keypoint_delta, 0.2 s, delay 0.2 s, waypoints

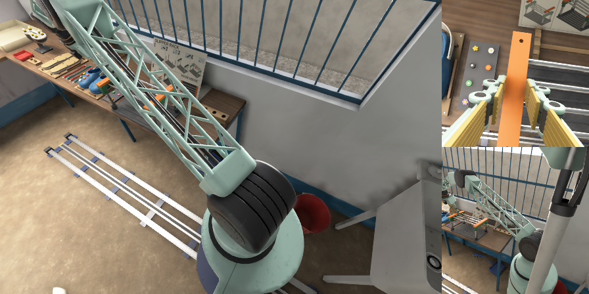R -629 621 975, 19 93 32, 86 0 -51, 33. Base. Camera 843, 0 81 58, 100 0 0

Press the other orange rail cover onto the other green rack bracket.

R500500501475500512522500484 B500500500
